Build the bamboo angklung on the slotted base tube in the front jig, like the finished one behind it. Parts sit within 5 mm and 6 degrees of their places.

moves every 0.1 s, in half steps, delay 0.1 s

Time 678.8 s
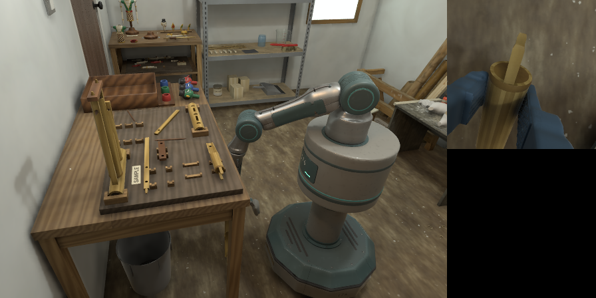C535 R517802520502596529600498499036e530646499

R501482496499500502500
R503480497
R501478496498500501500
R501476496
R502476494498500499500
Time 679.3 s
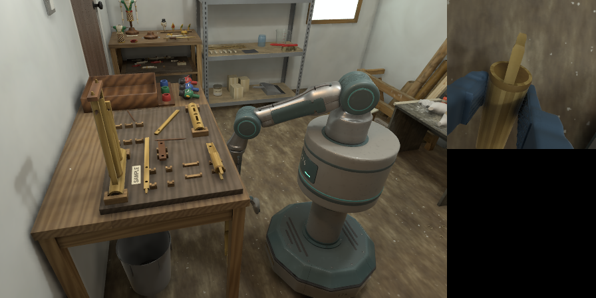C535 R517798519501596529600499499036e528642499

R502476494
R502476494498500499500
R502478494
R502478492496500501500
R502480492496500501500
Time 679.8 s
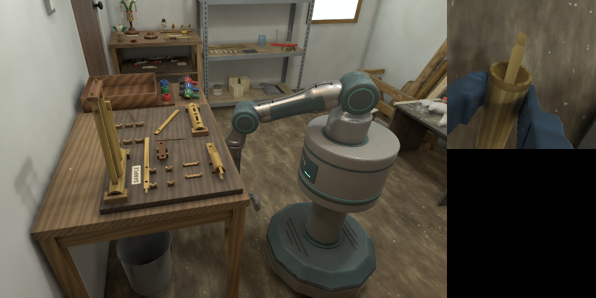C535 R517792518501596527600499499036e526636499

R502482494
R502486494498500499500
R503492497498500499500
hold
hold
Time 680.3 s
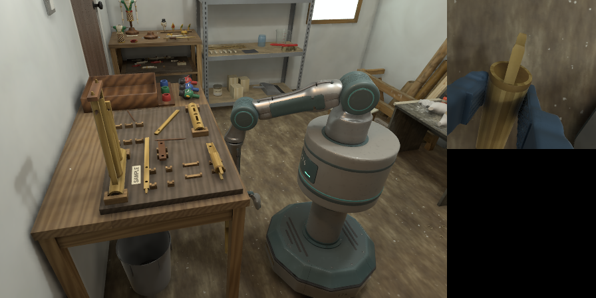C535 R518789517501597525600499499036e524632499

hold
R501492496498500501500
R502488494496502501500
R502484492494502500500
R503484490492500500500
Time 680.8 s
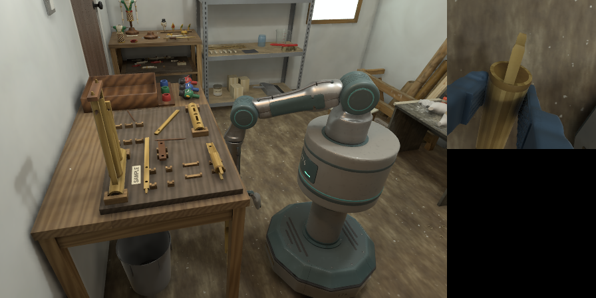C535 R517788516501597522600499498036e524630500

R504490485492500500500
R503498482494500500500
R502502478
R500504477
R500506477
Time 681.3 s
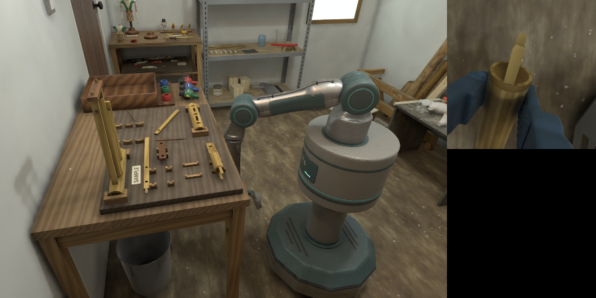C535 R518788511502598518600499498036e524630498

R502508478
R502508478
R500506477
R500506477502500501500
R500506477
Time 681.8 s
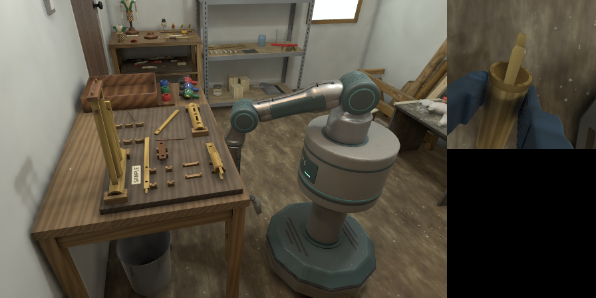C535 R518790506502598518600499498036e524632494

R502508478
R502508478
R502508478
R500506477
R501504482
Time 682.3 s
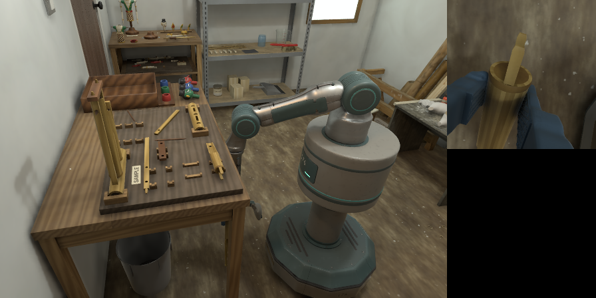C535 R518793500502598519600499498036e524635487

R499502487
R502500494
hold
hold
hold
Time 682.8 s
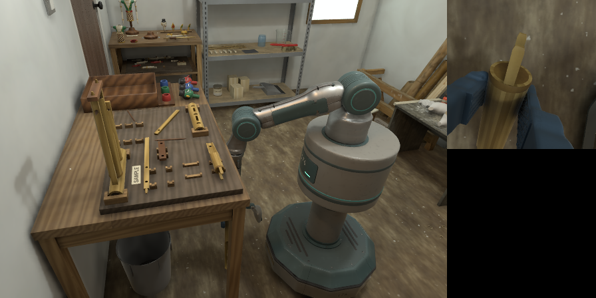C535 R518794498502598519600499498036e525636485

hold
R500496500
R498498499
R495498496502498501500
R493500496
R491500495500496500500
R491500495
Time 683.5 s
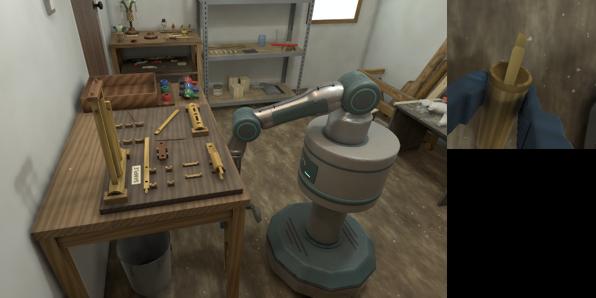C535 R516794497501598520600499499036e525637484

R489498495499496502500
R491498495
R491500495500496500500
R491500495
R489500495498496499500
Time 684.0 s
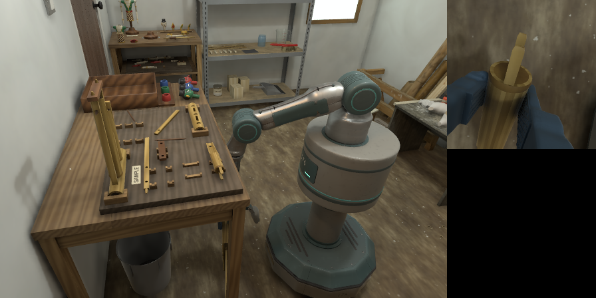C535 R514795496501598520600499502036e525637483

R492500493
R492500493499496502500
R492500493
R493500494500496500500
R494502492
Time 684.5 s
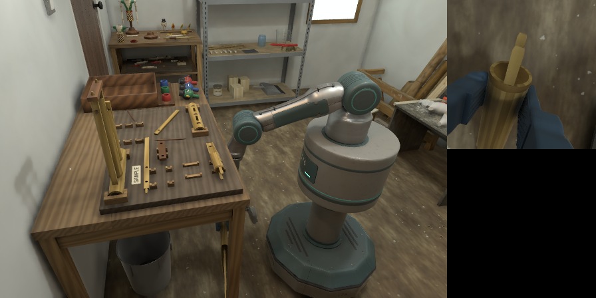C535 R511796495500598519600499506036e525638482

R494502492500496500500
R494502492
R496500491
R499502489499498502500
R499502489
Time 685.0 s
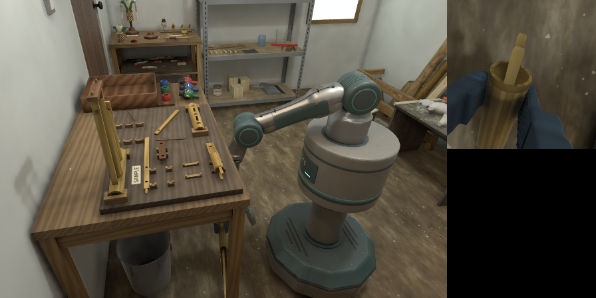C535 R509797493500598519600499508036e526640481

R501502490
R501502490500500500500
R503502490
R503502490
R503502490
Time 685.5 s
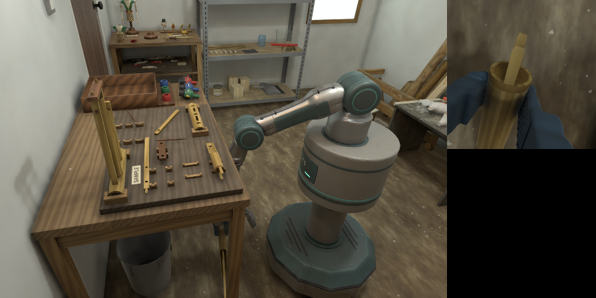C535 R509798490499598519600499509036e527642478

R503502490
R501502490
R501502490
R503502490
hold
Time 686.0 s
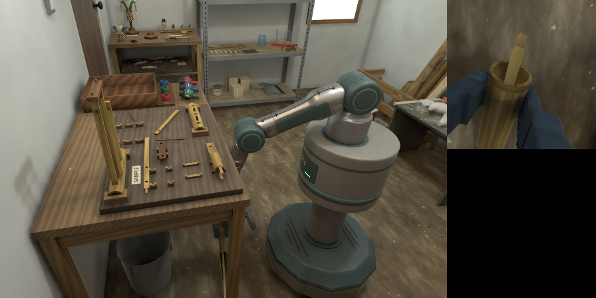C535 R509800487499598519600499509036e528643476

hold
hold
R501500496
R498502491498498499500
R496506484
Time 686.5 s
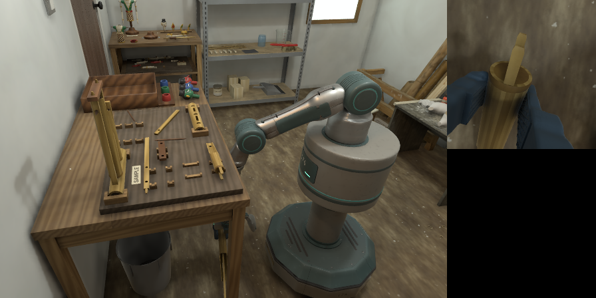C535 R509801486499598519600499509036e528644476

R495510480498498499500
R498512477498498499500
R497512476498496501500
R497512476
R498512477
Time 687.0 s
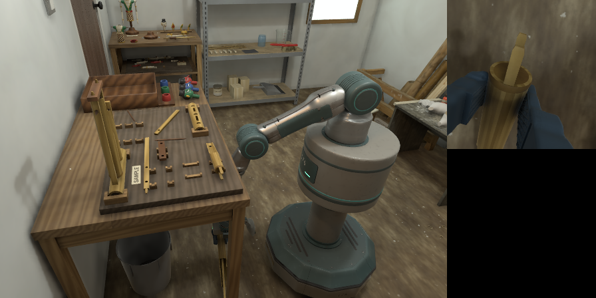C535 R507804480499598518599499512036e531648472

R501512475498498499500
R501510475
R503510476
R504512478
R503508482
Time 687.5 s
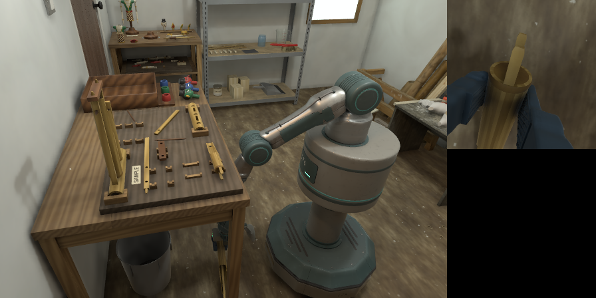C535 R508808474499599517599498512036e534653468

R502504486
hold
hold
R502498501
hold
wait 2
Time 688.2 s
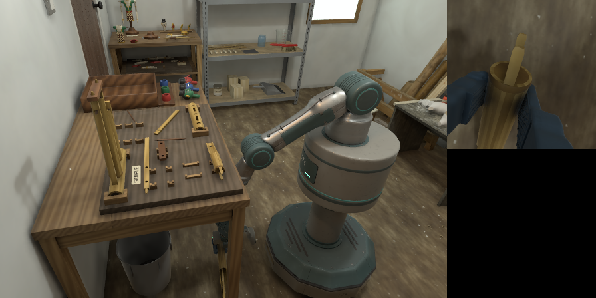C535 R508809472499599517599499513036e535655467

R504494501
R506492502499502498500
R508488502498506493500
R510486503496508491500
R513484506496508491500
R515486506495506490500
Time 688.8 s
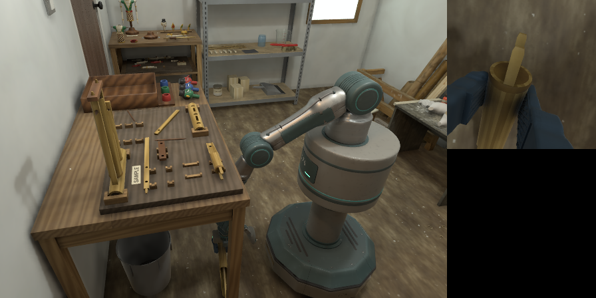C535 R509808473504599516599495509036e534653467

R515486506495508490500
R515488506493508490500
R514488508492508491500
R514488508492508491500
R514486508494508492500
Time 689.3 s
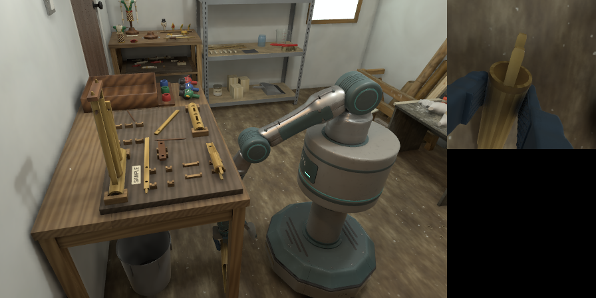C535 R513805474513599510599487503036e532650472

R513486506494508492500
R513486506492508491500
R513488506492508491500
R511490505495506494500
R508492502497504497500
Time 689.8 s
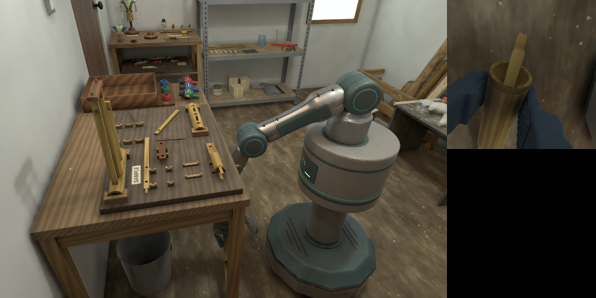C535 R516802476521598503598479497036e530648476

R504494501
hold
hold
hold
hold
